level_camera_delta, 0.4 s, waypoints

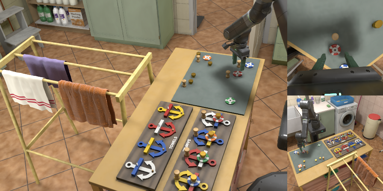R 401 1037 1440, 0 100 0, -35 0 93, 62. Base. Camera 1109, -7 64 77, 99 12 0

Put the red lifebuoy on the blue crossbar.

R499551499 B500500500
